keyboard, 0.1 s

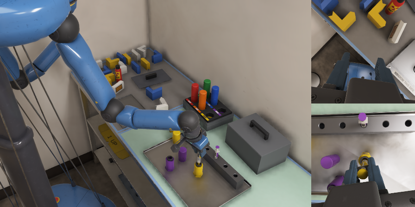R 154 958 897, 26 94 23, 66 0 -75, 20. L -405 891 1487, 14 94 31, 91 0 -40, 50. Base. Camera 1104, -2 62 79, 100 3 0

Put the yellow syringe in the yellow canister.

R> f11 x5
